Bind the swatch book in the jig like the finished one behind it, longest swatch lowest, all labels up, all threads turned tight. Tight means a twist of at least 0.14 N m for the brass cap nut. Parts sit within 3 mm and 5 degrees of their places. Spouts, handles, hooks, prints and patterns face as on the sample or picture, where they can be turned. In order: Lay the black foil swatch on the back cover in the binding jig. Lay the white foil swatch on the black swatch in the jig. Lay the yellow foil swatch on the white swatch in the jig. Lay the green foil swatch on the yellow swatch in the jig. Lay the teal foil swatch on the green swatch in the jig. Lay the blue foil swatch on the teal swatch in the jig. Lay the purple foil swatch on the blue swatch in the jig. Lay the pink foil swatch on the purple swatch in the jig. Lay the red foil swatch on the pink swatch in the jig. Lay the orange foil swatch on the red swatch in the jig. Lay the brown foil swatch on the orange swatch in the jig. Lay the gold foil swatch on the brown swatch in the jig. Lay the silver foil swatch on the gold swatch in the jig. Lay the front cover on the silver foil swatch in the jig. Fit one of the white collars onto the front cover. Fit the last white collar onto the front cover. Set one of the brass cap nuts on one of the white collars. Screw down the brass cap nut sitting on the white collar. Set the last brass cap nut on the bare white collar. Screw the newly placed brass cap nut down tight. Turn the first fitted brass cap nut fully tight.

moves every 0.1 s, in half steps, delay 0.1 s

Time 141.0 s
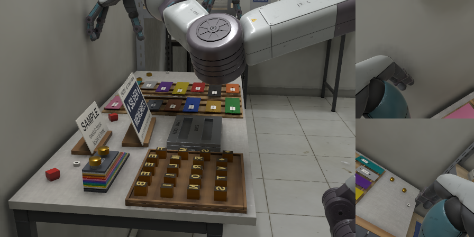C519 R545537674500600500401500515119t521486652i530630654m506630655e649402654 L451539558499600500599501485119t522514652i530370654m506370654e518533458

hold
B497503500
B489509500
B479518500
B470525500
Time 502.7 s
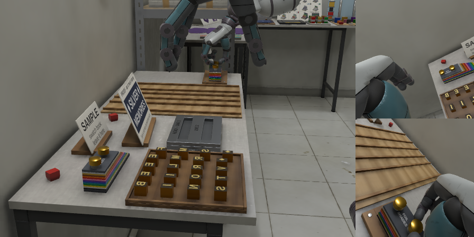C519 R537586658500600500408500462012t524532634i526575636m509554593e668499678 L513527409500600500600500505119t522514652i530370654m506370654e628484336

R504500501500554500500t500507497i501495496m500499496
R502500500500556500500t501508497i502492496
R502500500500556500500m500500496
R502498500500558500500t501507498i502491497m500500496
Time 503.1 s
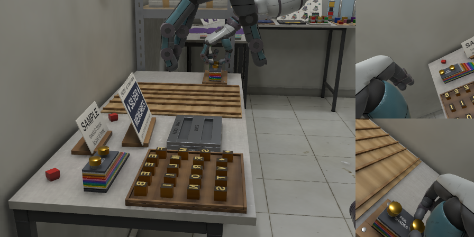C519 R538586658501600499400501500008t524536633i527575635m509554590e672498678 L513527409500600500600500505119t522514652i530370654m506370654e628484336

R502498500500562500500i501491496m500500496
R502500500500568500500m500500496
R502502500502574500500e460506504
R503502497501584498500m500500496
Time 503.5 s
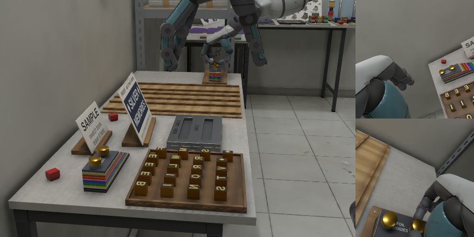C519 R538585658500600499410501545008t524536633i527575635m509554585e669499678 L513527409500600500600500505119t522514652i530370654m506370654e628484336

R503500497501590498500t501505498i501493497
Rt500502499i500497499m499500500
R500502498501496498500t500499500i501500500m500500503
R502500500502446500500i500500499
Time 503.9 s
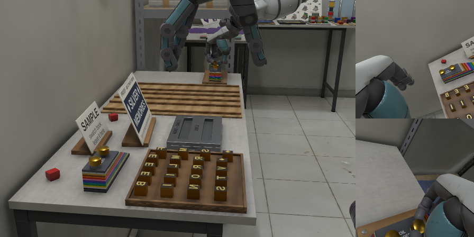C519 R538585658499600499444500583008t524536633i526575636m509554581e659501678 L513528409500600500600500505119t522514652i530370654m506370654e628484336

R502500501502418500500t500498500i500500499
R500500502502416501500i500500499
R499498502500426502500t500497500i500502500
R498500500499434502500i500502500
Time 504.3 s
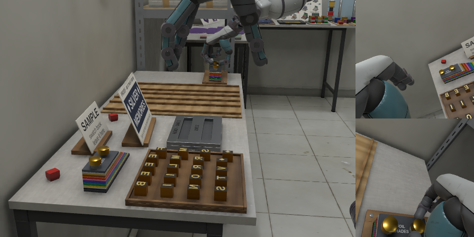C519 R539586658501600500412500548011t524534633i526577635m509554584e668499678 L513527409500600500600500505119t522514652i530370654m506370654e628484336

R498500500499438502500t500498500i499504500
R498498500500442502500t501500500i499504500m500500502
R499498502500446500500t500502500m500500505
R499500502500446500500t500503500i500496500m499500508
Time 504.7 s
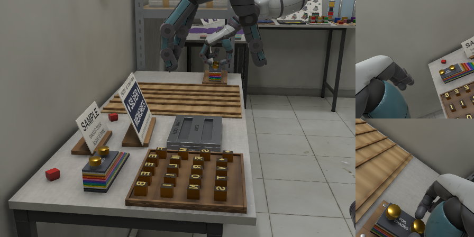C519 R538586658500600501400500504016t524532633i526581635m509554585e672498678 L513527409500600500600500505119t522514652i530370654m506370654e628484336

R497500503498444500500t500505500i501495500
R496500501498444500500t500505500i501495500
R496500499500448500500t500499500i501495500
R498500499500474500500t500499499i500498499
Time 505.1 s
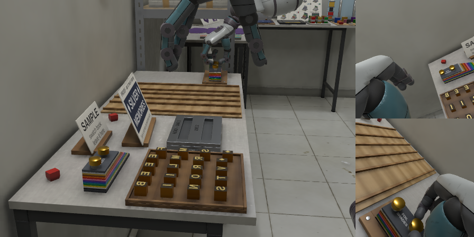C519 R538586658500600500407500464010t524535634i526578636m508554592e669499678 L513527409500600500600500505119t522514652i530370654m506370654e628484336

R500500500498510500500t500503498i500496498m501500498
R502500500498536499500t501508497i501495497m501500496
R502498500498548500500t501509497i501494497
R502498500500554500500t501509497i501492497m500500496
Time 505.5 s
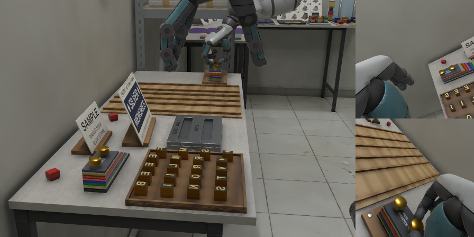C519 R538586658500600500407500464009t524535633i526576635m509554590e669499678 L513527409500600500600500505119t522514652i530370654m506370654e628484336

R501498498500556500500m500500496
R501498498500556500500m500500496
R501500498500556500500m500500496
R501500498500558500500
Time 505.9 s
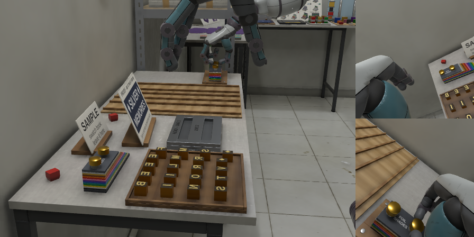C519 R538586659500600499400500503008t523536633i526576635m509554585e672498678 L513527409500600500600500505119t522514652i530370654m506370654e628484336

R502498500500564500500m500500496
R502500500500572500500
R501500498500578498500e451508502
R501500498501586498500m500501498
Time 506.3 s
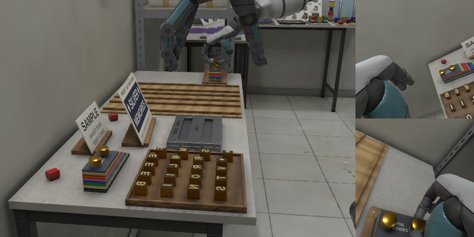C519 R539586659500600499412500548008t523536633i526576635m509554581e669499678 L513527409500600500600500505119t522514652i530370654m506370654e628484336

R501498498501578498500t502505499i501495498m500501499
R501500498504534499500t500501499i500499499m500500501
R500500498504482499500t500499500i500500499
R500500500502438500500i500501500
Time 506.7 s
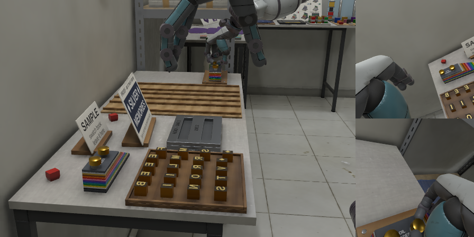C519 R539586658499600499443500582009t523536633i526576636m509555580e659501678 L513528409500600500600500505119t522514652i530370654m506370654e628484336

R499500502500416500500t500499500
R499498502500418500500t500498500i500501500
R499498502500428502500t500495501i500503500
R498498500500436502500t500496500
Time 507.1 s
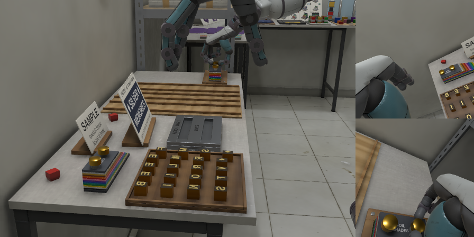C519 R538586658501600500410501544011t523535633i526578636m509554581e669499678 L513527409500600500600500505119t522514652i530370654m506370654e628484336

R499500502499440502500t500498500i499504500m500499503
R497500503498444500500t501502500m500500507
R499500502500446500500t501503500m500500508
R498498500499460502500m500501507
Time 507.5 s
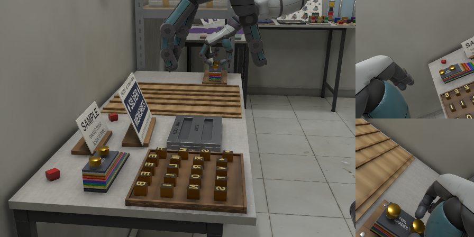C519 R538586658501600500400501501016t523531633i526582636m509554584e671498678 L513527409500600500600500505119t522514652i530370654m506370654e628484336

R498500500498482500500m500500505
hold
hold
R500500500500496500500t500500499i500499500m499500501
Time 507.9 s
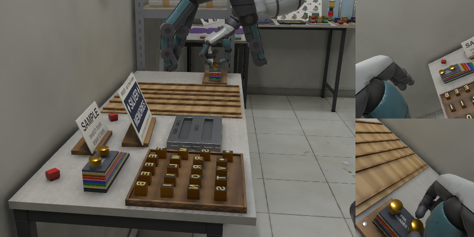C519 R538586658500600500402500482015t524533633i525583636m509554592e671498678 L513527409500600500600500505119t522514652i530370654m506370654e628484336

R500500500500478500500t500499500i501496500
R498500499500458500500i501494500
R496500499500446500500
R498500500500464500500i500494499
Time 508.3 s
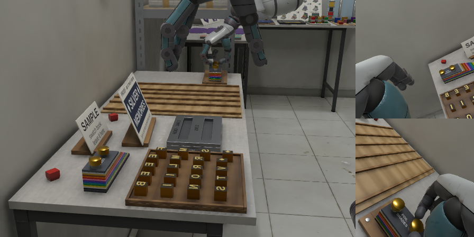C519 R538585658500600500406500467013t524533633i526579636m508554593e669499678 L513527409500600500600500505119t522514652i530370654m506370654e628484336

R500500500500500500500i500494500
R502500500500530500500
R504500499500546500500t500503499i500499499
R506500501498552500500t501506498i501497497m501500497
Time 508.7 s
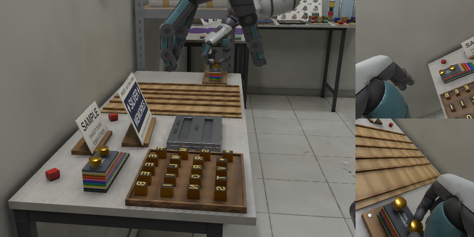C519 R537586658500600500408500462012t524532633i527574636m508554593e668499678 L513527409500600500600500505119t522514652i530370654m506370654e628484336

R504502501498554500500t501509497i501494496m501500496
R502502500500556500500i502492496
R502500500500558500500t501507498i502490496m500500496
R502500500500558500500m500500496
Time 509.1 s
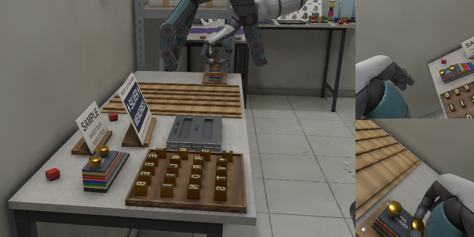C519 R538586658500600499400500500008t524536633i527575635m509554589e672498678 L513527409500600500600500505119t522514652i530370654m506370654e628484336

R502500500500562500500m500500496
R502500500500568500500i501491496m500500496
R501500498502574500500
R503502497501584498500m500500496
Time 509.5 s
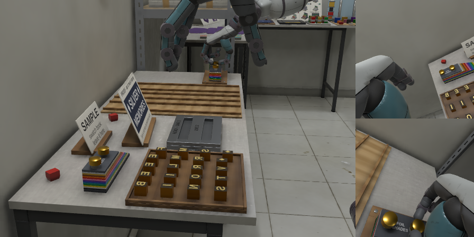C519 R538586658500600499410500544008t524536633i527575635m509554584e670499678 L513527409500600500600500505119t522514652i530370654m506370654e628484336

R503502497501588498500t501505498i501493497e430520499
R501502498502548500500t500502499i500497499m500500501
R500500498504496499500t500499500i501500500
R500500500502448500500i500501500
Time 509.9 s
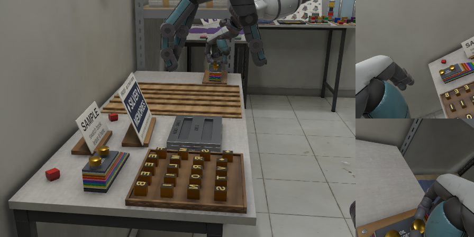C519 R539586658499600499444500583008t524536633i526575636m509554581e659502678 L513527409500600500600500505119t522514652i530370654m506370654e628484336

R500500500502420500500t500498500
R500498502502416501500t500498500i500500499
R499498502500426502500t500497500i500502499
R498498500499432502500t500498500m500500501
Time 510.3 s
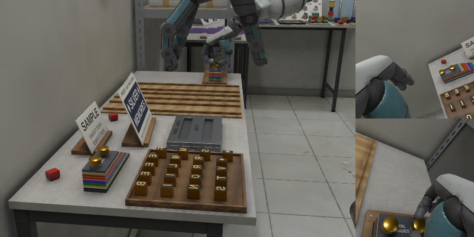C519 R539586658501600501412500548011t524534633i526578636m509554583e668499678 L513527409500600500600500505119t522514652i530370654m506370654e628484336

R498498500498438500500t500498500i500503499
R498498500500442502500t500500501i499504500m500500504
R497498503500444502500t500501500m500500506
R497500503498446500500t500503500i500497500m500500508
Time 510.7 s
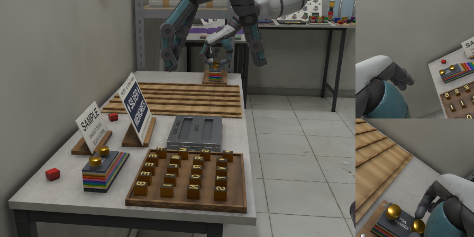C519 R538586658501600501400501504015t524532633i526581635m509554584e672498678 L513527409500600500600500505119t522514652i530370654m506370654e628484336

R496500501498446500500t500505500
R496500501500444500500t500505500i500495500
R496498499500446502500t500499500i500496500
R496498499498474500500i500499501
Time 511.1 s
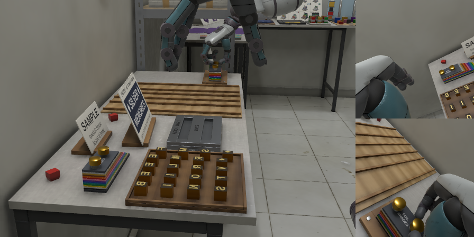C519 R538586658500600500407501464010t524535634i526578635m509554592e669499678 L513527409500600500600500505119t522514652i530370654m506370654e628484336

R498500500498510500500t500501499i500498499
R502500501500536500500t501506498i501496498m500500497
R504498499500548500500t501508497i501495497m500499496
R502498500498554500500t501507497i501494497m500500496
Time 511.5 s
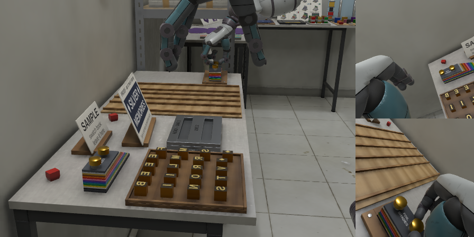C519 R538586658500600500407500464010t524535633i526576635m509554592e669499678 L513527409500600500600500505119t522514652i530370654m506370654e628484336

R502498500498556500500m500500496
R501498498500556500500t501508498i501492497m500500496
R501498498500556500500m500500496
R500498498500558500500m500500496
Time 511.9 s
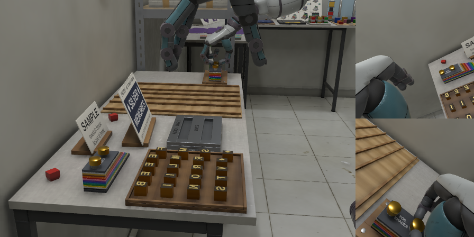C519 R538586658500600499400500504008t524536633i527576635m509554586e672498678 L513527409500600500600500505119t522514652i530370654m506370654e628484336

R501498498500564500500
R501498498500570500500t502508497m500500496
R501498498502578500500e453514501
R501500498501588498500
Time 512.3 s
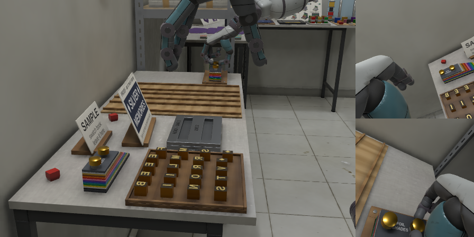C519 R539586659500600499412500548008t523536633i526576635m509554582e669499678 L513527409500600500600500505119t522514652i530370654m506370654e628484336

R501498496501580498500t502505498i501495498m500501499
R499500496501534498500t500501500i500499500m500500501
R500500498504480499500t500499500i500500499
R500498500502436500500i500500499
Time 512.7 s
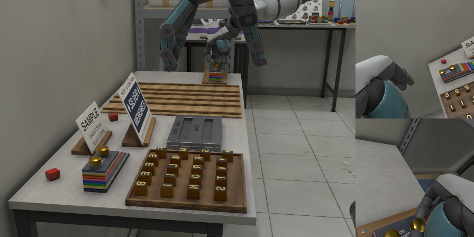C519 R539586658500600499444501583008t523537633i526577635m509554580e659503678 L513528409500600500600500505119t522514652i530370654m506370654e628484336

R500498500502416500500t500499500i500500499
R499498502500420502500t500498500i500501500
R499498502500428502500t500495501i500503500
R499498502500434502500t500497500m500500501
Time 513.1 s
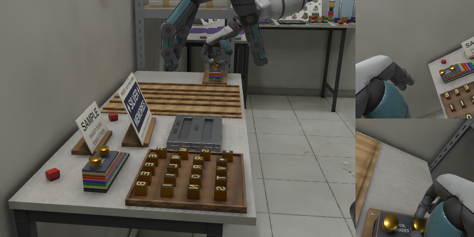C519 R538586658501600500410501544011t523535633i526578635m509554581e669499678 L513527409500600500600500505119t522514652i530370654m506370654e628484336

R497500503499440502500t500499500i499503500m500500502
R497500503499444502500t501502500m500500507
R499500502500446500500t501502500m500500508
R498498500500460500500i500501500m500500508
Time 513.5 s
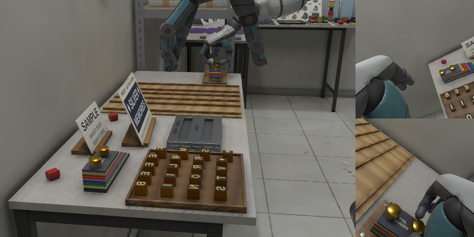C519 R538586658500600500400500501015t523532633i526582635m509554584e672498678 L513527409500600500600500505119t522514652i530370654m506370654e628484336

R498498500498480500500
hold
hold
R500500498500498500500m500501502
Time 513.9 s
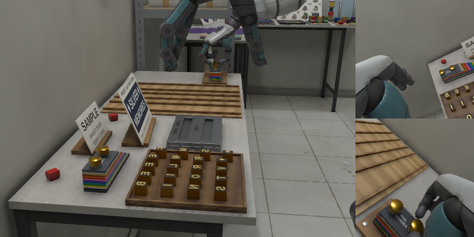C519 R538586658500600500402500482015t524533633i526583635m509554591e671498678 L513527409500600500600500505119t522514652i530370654m506370654e628484336

R500502498500478500500i500496500
R498502500500458500500i500495500
R496500501500446500500
R498500500500464500500i500495500
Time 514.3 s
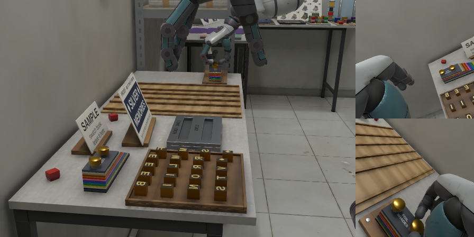C519 R538586658500600500406500467013t524533633i526579635m509554593e669499678 L513527409500600500600500505119t522514652i530370654m506370654e628484336

R500500500500500500500i501495500
R502500500500530500500i501495500
R502498500500546500500t500502499i500499499m500500499
R504500501498552499500t501506498i501497498m500500497
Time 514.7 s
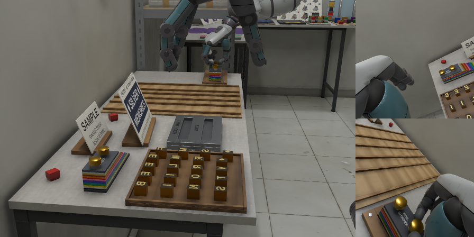C519 R537586658500600500408500462011t524533634i527575636m509555593e669499678 L513527409500600500600500505119t522514652i530370654m506370654e628484336

R504500501498554500500t501509497i501494496m500499496
R502500500500556500500i501493496m500499496
R501500498500556500500t501508497i501491496m500500496
R502500500500556500500m500500496
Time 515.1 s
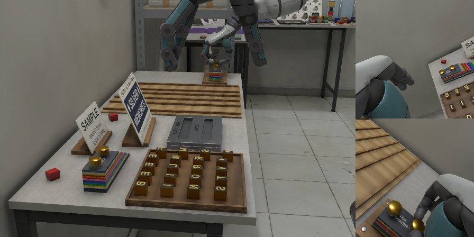C519 R538586658500600499400500500008t524536633i527575635m509554589e672498678 L513527409500600500600500505119t522514652i530370654m506370654e628484336

R502500500500560500500m500500496
R502500500500568500500m500500496
R502500500502574500500e462508503
R502500500501582498500m500500496
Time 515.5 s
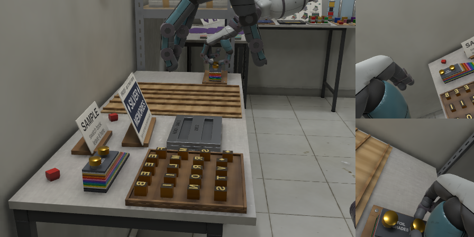C519 R538586658500600499410501543008t524536633i527575635m509554584e670499678 L513527409500600500600500505119t522514652i530370654m506370654e628484336

R503500497501594498500t501506498i501493497
R501500498502558500500t500503499i500497499m500500499
R500500498502502500500t500500499i500499500m500500502
R500500500502452500500t500499500i500500499m500500503
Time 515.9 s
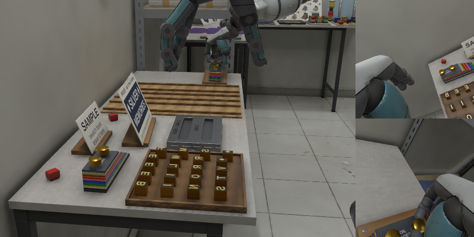C519 R539586658499600499444500583008t523537633i526576635m509554580e659502678 L513528409500600500600500505119t522514652i530370654m506370654e628484336

R500500500502420500500t500499500i500501500m500500502
R500500502502416500500t500498500
R499498502500426502500t500497500i500501500
R498498500500432502500t500498500
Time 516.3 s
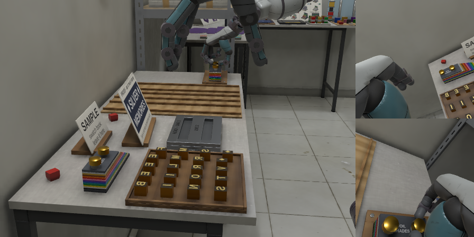C519 R539586658501600500413501549011t523535633i526578635m509554583e668499678 L513527409500600500600500505119t522514652i530370654m506370654e628484336

R499500502500438502500t500498500i499503499
R499500502499442502500t501500500i500502500
R499498502498446500500t501501500i500503500m500500505
R499498502500446500500i500498501m499500510
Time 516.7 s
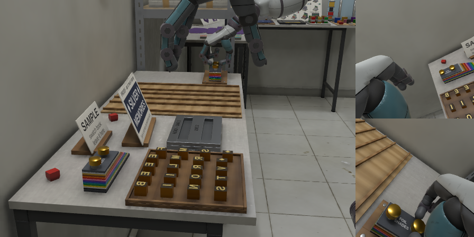C519 R538586658500600501400500505014t523532633i526580635m509554583e672498678 L513527409500600500600500505119t522514652i530370654m506370654e628484336

R496500501500446500500t500505500i500495500
R496500501498444500500
R496500499498446500500t500499501i501495500
Rt500500499i500498499
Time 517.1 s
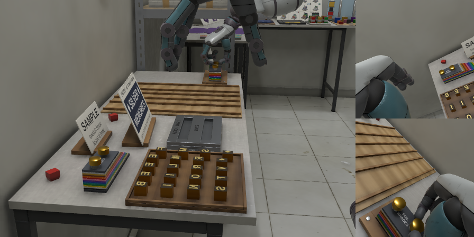C519 R538586658500600500406500465010t524535633i526577636m508554593e669499678 L513527409500600500600500505119t522514652i530370654m506370654e628484336

R500500500500506500500t500504498i501496498m500500497
R502500500500536498500t501509497i501494497m501499496
R502498500498550500500i501494497
R502500500498554500500t501509497i501492497m500500496
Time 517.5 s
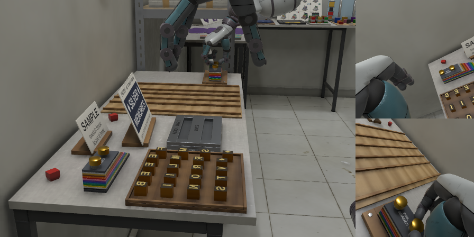C519 R538586658500600500407500464009t524535633i527576635m508554590e669499678 L513527409500600500600500505119t522514652i530370654m506370654e628484336

R502500500500554500500m500500496
R502498500500554500500t501509497m500500496
R502498500500556500500m500500496
R501500498500556500500
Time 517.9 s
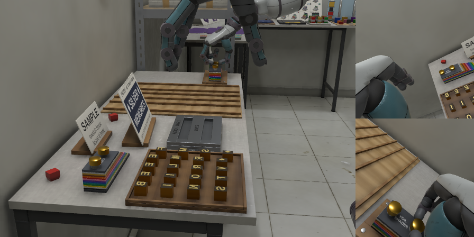C519 R538586658500600500400500502008t524536633i526576635m509553586e672498678 L513527409500600500600500505119t522514652i530370654m506370654e628484336

R501500498500560500500m500500496
R501500498500568500500
R501500498500576498500e457510502
R503500497500586498500m500501498
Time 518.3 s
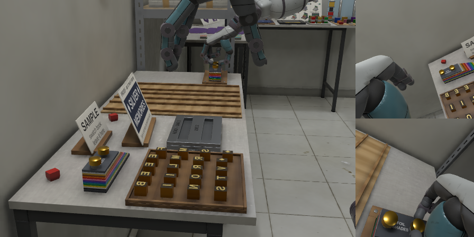C519 R538586658500600499411500545008t523536633i526576635m509554581e669499678 L513527409500600500600500505119t522514652i530370654m506370654e628484336

R503498497501588498500t502506498i501494497m500501499
R501500498504546499500t500502499i500498499
R500500498504490499500t500499500i500499500m500499501
R500500500501444498500i500501500
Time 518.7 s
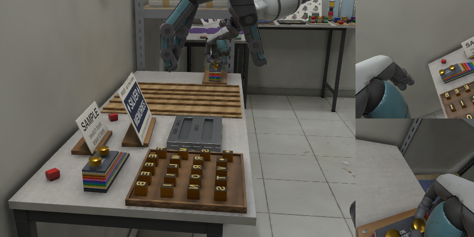C519 R538586658499600499444500583008t524537633i526576636m509554579e659502678 L513528409500600500600500505119t522514652i530370654m506370654e628484336

R500500502502418500500t500499500
R501498504502418501500t500498500i500501499
R499498502500428502500t500496500i500502499
R498500500498434500500t500498500m500500501
